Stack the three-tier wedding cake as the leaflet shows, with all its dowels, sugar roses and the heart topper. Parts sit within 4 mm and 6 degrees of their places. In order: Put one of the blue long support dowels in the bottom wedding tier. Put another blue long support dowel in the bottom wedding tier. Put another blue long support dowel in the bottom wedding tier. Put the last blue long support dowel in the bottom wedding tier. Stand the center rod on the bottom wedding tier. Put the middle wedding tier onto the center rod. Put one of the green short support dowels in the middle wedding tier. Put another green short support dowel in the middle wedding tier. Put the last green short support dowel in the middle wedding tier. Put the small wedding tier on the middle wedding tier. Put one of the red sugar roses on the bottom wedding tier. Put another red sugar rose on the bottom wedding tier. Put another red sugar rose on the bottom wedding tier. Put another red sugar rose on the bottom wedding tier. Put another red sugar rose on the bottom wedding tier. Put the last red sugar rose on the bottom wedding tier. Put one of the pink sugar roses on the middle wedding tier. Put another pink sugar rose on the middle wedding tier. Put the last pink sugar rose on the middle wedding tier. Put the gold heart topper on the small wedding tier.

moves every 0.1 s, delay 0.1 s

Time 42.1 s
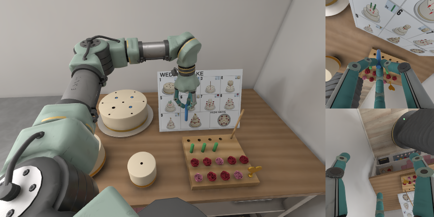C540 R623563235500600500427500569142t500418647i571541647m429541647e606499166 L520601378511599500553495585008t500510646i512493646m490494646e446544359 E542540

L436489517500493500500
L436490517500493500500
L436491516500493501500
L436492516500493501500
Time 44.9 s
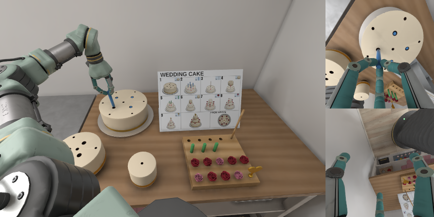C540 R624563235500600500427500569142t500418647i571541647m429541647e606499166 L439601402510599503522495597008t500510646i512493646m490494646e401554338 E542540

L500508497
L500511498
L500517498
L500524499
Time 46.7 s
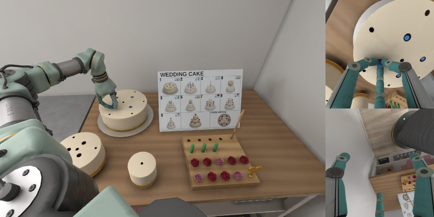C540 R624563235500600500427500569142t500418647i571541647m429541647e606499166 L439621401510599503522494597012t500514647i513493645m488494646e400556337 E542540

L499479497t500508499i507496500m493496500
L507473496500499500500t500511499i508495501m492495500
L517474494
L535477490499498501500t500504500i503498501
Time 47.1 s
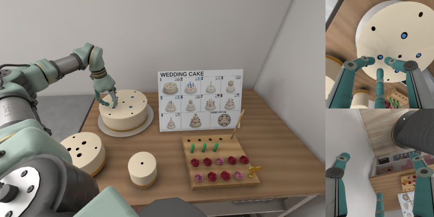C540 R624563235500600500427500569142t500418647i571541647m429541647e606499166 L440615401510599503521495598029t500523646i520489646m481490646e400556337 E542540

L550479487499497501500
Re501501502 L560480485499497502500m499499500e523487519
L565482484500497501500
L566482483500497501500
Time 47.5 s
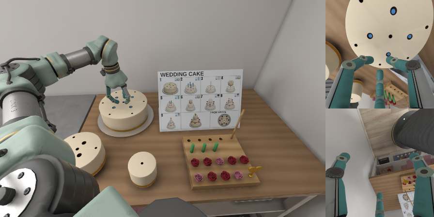C540 R624563235500600500427500569142t500418647i571541647m429541647e606499166 L460607396508600503518496598034t500525646i521488646m479488646e407552342 E542540

L566484482499496501500
L566485482499496501500
L566486483499496501500
L566486484499497501500
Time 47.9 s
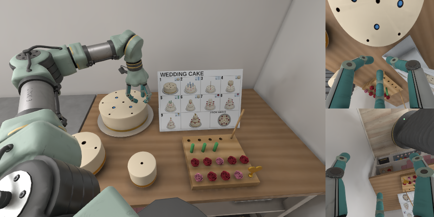C540 R624562235500600500427500569142t500418647i571541647m429541647e606499166 L480603390507600503514496599034t500525646i521488646m478488646e416548348 E542540

L566486483499497501500e550483520
L566486483500497501500
L566486483500497501500
L566486483500497501500
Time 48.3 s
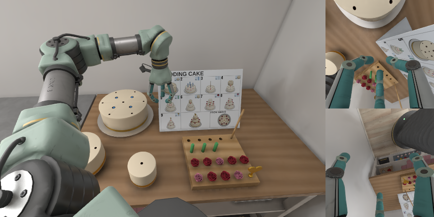C540 R623563235500600500427500569142t500418647i571541647m429541647e606499166 L506598383504600502510497599034t500525646i521488646m478488646e437541356 E542540

L566487483499496501500
L566487483
L565488483499497500500
L565487483500497500500
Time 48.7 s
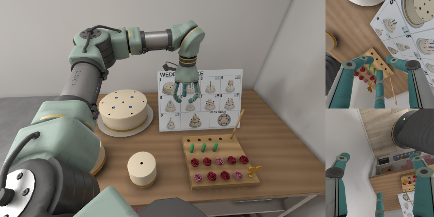C540 R623563235500600500427500569142t500418647i571541647m429541647e606499166 L529594377503600501506499600034t500525646i521488646m478488646e459537359 E542540

L565488483500496501500
L566488483500496501500
L566490483499496501500
L566491483499497501500
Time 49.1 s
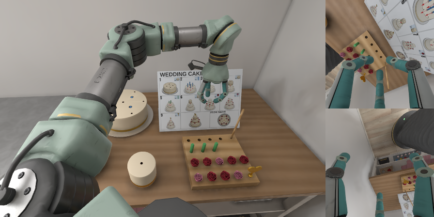C540 R623563235500600500427500569142t500418647i571541647m429541647e605499166 L550591372501600501502499600034t500525646i521488646m478488646e476535357 E542540

L564492483499497500500
L559495484500497500500
L551499486500497500500
L535506490
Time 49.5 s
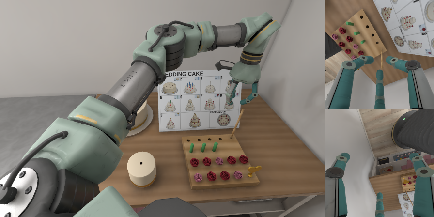C540 R623563234500600500427500569142t500418647i571541647m429541647e605499166 L572589366500600500498500600034t500525646i521488646m478488646e500534348 E542540

L520511494
L507510498
hold
hold
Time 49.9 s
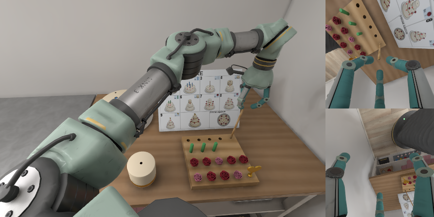C540 R623563235500600500427500569142t500418647i571541647m429541647e605499166 L579592364500600500497500600034t500525646i521488646m478488646e512536342 E542540

hold
hold
hold
L498499499
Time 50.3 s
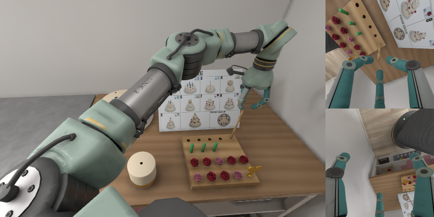C540 R623563234500600500427500569142t500418647i571541647m429541647e605499166 L580592364500600500497500600034t500525646i521488646m478488646e512536342 E542540

L497500499
L496500500
hold
hold
L497499499
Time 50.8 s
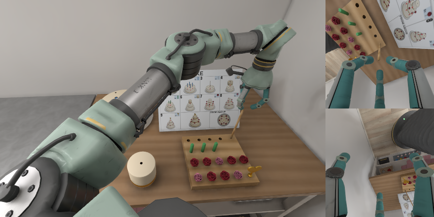C540 R623563234500600500427500569142t500418647i571541647m429541647e605499166 L579592364500600500497500600034t500525646i521488646m478488646e511537343 E542540

hold
hold
L498506499t500496500i496502500m504502500
L498515499
L498525499t500496500i496502500
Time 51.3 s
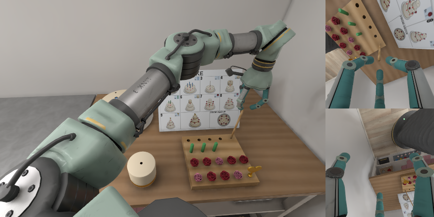C540 R623563234500600500427500569142t500418647i571541647m429541647e605499166 L579595364500600500497500600028t500522646i519489646m481489646e511538343 E542540

L499530500t500496500i496503500m504502500
L498533500t500496500i496502500m504502500
L498533500t500496500i496503500m504502500
L498530500t500496500i496502500m504502500
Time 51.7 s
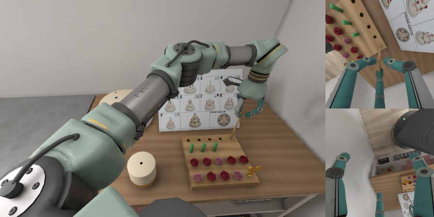C540 R623563234500600500427500569142t500418647i571541647m429541647e605499166 L579606364500600500497500600019t500518646i515491647m485491646e511545345 E542540

L498525499t500496500i496502500m504502500
L498516499t500496500i496502500m504502500
Lt500496500i496503500m504502500
Lt500496500i496503500m504502500
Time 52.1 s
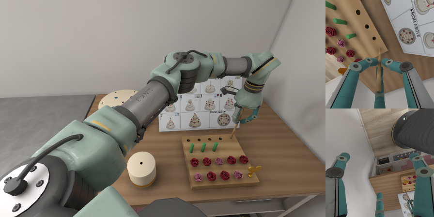C540 R623563234500600500427500569142t500418647i571541647m429541647e605499166 L579613364500600500497500600010t500513646i511494647m489493646e511549345 E542540

Lt500496500i495503500m504503500
Lt500500501i497501500m502501500
L498497499t500496498i493504496m506504496
L498488500t500491495i488507492m512507492
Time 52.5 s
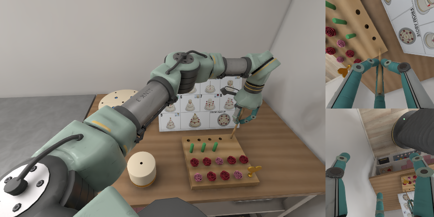C540 R623563234500600500427500569142t500418647i571541647m429541647e605499166 L579613364500600500497500600005t500511647i508495647m491495647e511549345 E542540

L498478500500499500500t500487492i484509488m516509489
L497468500
L494466500i486508490
L484466503500497500500t500489494
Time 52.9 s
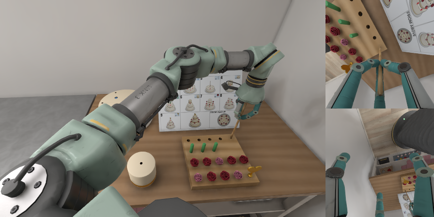C540 R623563234500600500427500569142t500418647i571541647m429541647e605499166 L579606364500600500496500600002t500510646i507496646m492495646e510545345 E542540

L472469507500494500500
L458470512500492500500
L448471516500491500500
L442473517500490500500
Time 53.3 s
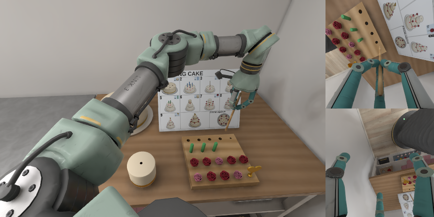C540 R623563235500600500427500569142t500418647i571541647m429541647e605499166 L569595367500600500489500599002t500510646i507496646m492495646e502538348 E542540

L440476517499490500500
L440478517499490500500
L440479518499490501500
L439481518500490501500
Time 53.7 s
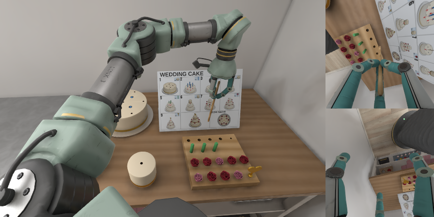C540 R623563234500600500427500569142t500418647i571541647m429541647e605499166 L549587374501600500477500597002t500510646i507496646m492495646e483533355 E542540

L439483518500490501500
L438485518500490500500
L438486518500490500500
L438488518500490500500
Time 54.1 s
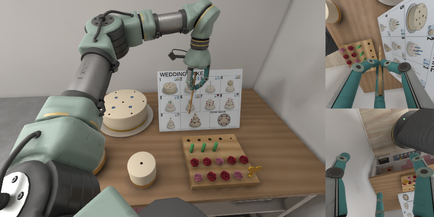C540 R623563234500600500427500569142t500418647i571541647m429541647e605499166 L528581381500600500465500594002t500510646i507496646m492495646e464530357 E542540

L438489519500490501500
L438491519500490501500
L438492519500490501500
L438494519500490500500
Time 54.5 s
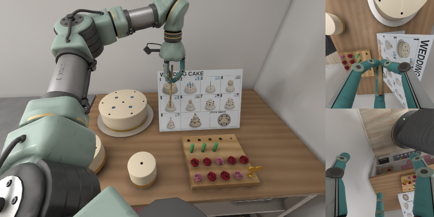C540 R623562235500600500427500569142t500418647i571541647m429541647e606499166 L507578389500600500454500589002t500510646i507496646m492495646e447529356 E542540

L438495520500490500500i487509491m514510490
L438497520500490500500
L438498521500490500500
L439500521500490501500
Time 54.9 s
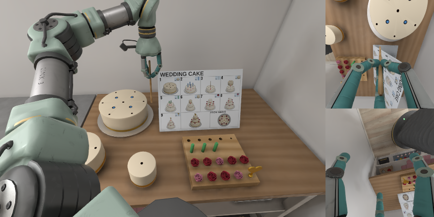C540 R623562235500600500427500569142t500418647i571541647m429541647e606499166 L485577396501600500443500582002t500510646i507497646m492496646e433531353 E542540

L439502521500491501500
L440504521500491501500
L441507522500491500500
L446511520501491500500
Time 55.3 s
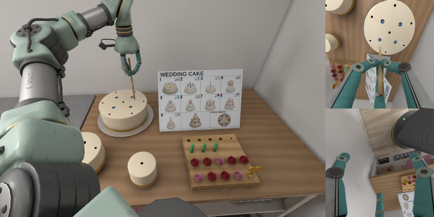C540 R623562235500600500427500569142t500418647i571541647m429541647e606499166 L464578405500600499434501575002t500510646i507497646m492496646e424534350 E542540

L454514517501492500500
L468517512501494501500
L481516507500496501500
L492511502
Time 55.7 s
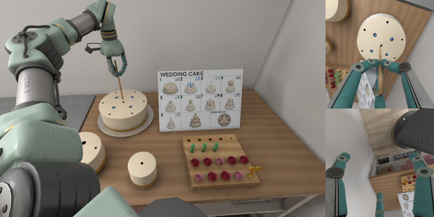C540 R624562235500600500427500569142t500418647i571541647m429541647e606499166 L449584411500600500428501569002t500510646i507497646m492496646e420537348 E542540

hold
hold
hold
hold
hold
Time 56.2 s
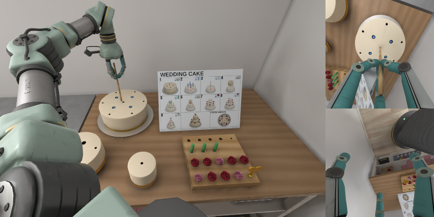C540 R623562235500600500427500569142t500418647i571541647m429541647e606499166 L448586412500600500427500568002t500510646i507497646m492496646e419539349 E542540

hold
L502498498
L503497498
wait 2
L500498498
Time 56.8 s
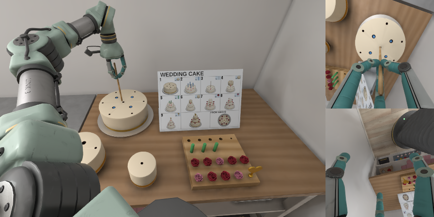C540 R624562235500600500427500569142t500418647i571541647m429541647e606499166 L449586412500600500427500568002t500510646i507497646m492496646e420538349 E542540

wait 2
L501499498501500499500
L503501499502500499500
L503504499502500499500
L502506499t500488493i487508491
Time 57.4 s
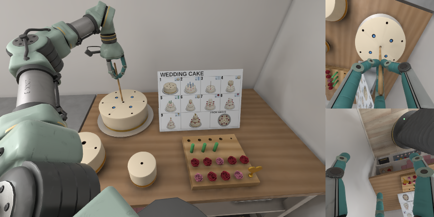C540 R623562235500600500427500569142t500418647i571541647m429541647e606499166 L449586412501600501427500568002t500510646i507497646m492496646e419539348 E542540

L501510498
L500514498
L500522498
L500529499
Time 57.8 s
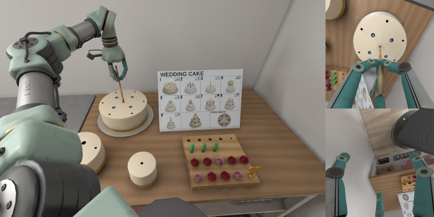C540 R624562235500600500427500569142t500418647i571541647m429541647e606499166 L450590412501600501427500568002t500510646i507497646m492496646e418541348 E542540

L500535498
L500537498
L499536498
L500532499
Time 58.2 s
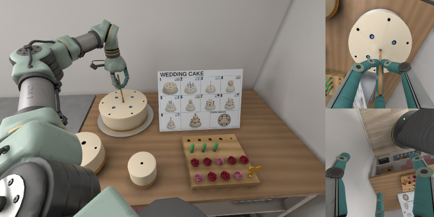C540 R624562235500600500427500569142t500418647i571541647m429541647e606499166 L450602412501600501427500568002t500510646i507497646m492496646e417546348 E542540

L500522498
L500511498
hold
hold
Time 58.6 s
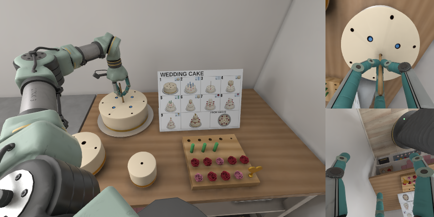C540 R624562235500600500427500569142t500418647i571541647m429541647e606499166 L450611412501600501427500568002t500510646i507497646m492496646e416549348 E542540

hold
Lt500491495i490506493m511509492
Lt500511504i510495504m491497503
Lt500551506i542475506m459477506
Lt500584492i571458496m430459496
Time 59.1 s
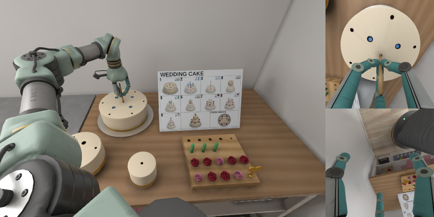C540 R624562235500600500427500569142t500418647i571541647m429541647e606499166 L450611412501600501427500568005t500512646i508496646m491496646e416549348 E542540

Lt500576482i575456480m425455481
Lt500547479i548472479m452471479
Lt500522484i525485482m475485482
Li511493490m489494490
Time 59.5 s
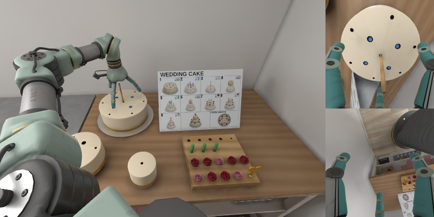C540 R624562235500600500427500569142t500418647i571541647m429541647e606499166 L450611412501600501427500568142t500599636i585451638m415451638e416549348 E542540

hold
hold
Lm499499499
hold
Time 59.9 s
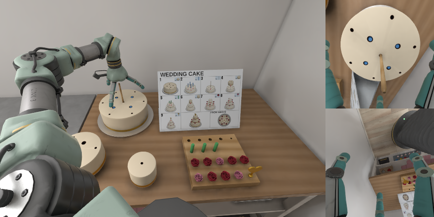C540 R624562235500600500427500569142t500418647i571541647m429541647e606499166 L450611412501600501427500568142t500609628i595445629m405446629e416549348 E542540

L500494498
L499486496500501500500
L496482488500503500500
L491485476500505500500
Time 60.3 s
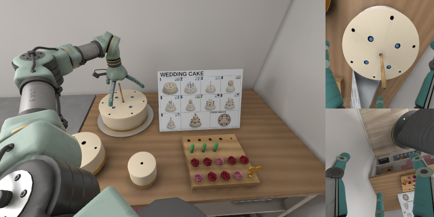C540 R623562235500600500427500569142t500418647i571541647m429541647e606499166 L449608411501600501428500569142t500609627i595445629m404445628e415548348 E542540

L486492461500507500500
L480498448500510500500
L477502440500512500500
L476503436500512500500
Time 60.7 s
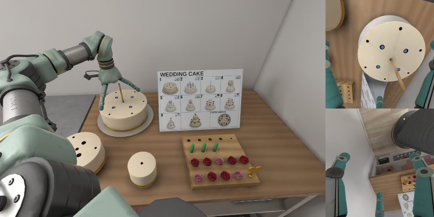C540 R623562235500600500427500569142t500418647i571541647m429541647e606499166 L443607395501600502436500577142t500609627i595445629m404445628e400554338 E542540

L476503435499512501500e462532457
L476503435499512501500
L476503435499512501500
L475503435499512500500
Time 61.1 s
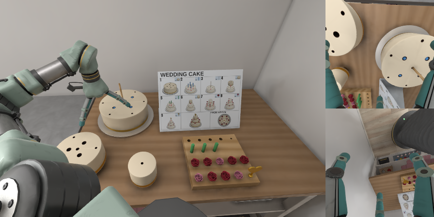C540 R624563235500600500427500569142t500418647i571541647m429541647e606499166 L435609376501600502446499584142t500609627i595445629m404445628e390563326 E542540

L474503435499512500500
L474504436499512500500
L475507440499512501500
L478510446499511501500
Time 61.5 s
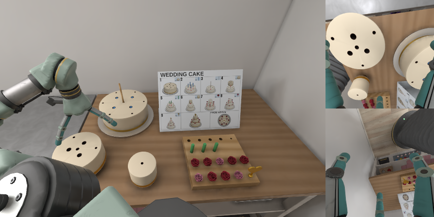C540 R624563235500600500427500569142t500418647i571541647m429541647e607499167 L426610354501600501459499591142t500609627i595445629m404445628e379570307 E542540

L483514458499508501500
L489518473499506500500
L494516486
L498510495
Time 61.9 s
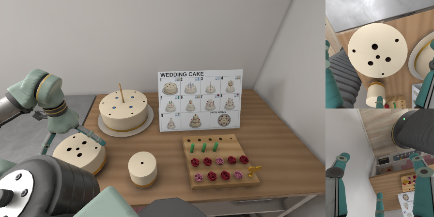C540 R624563235500600500427500569142t500418647i571541647m429541647e607499167 L419617341500600500469500595142t500609627i595445629m404445628e374572289 E542540

hold
hold
hold
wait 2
L499499499
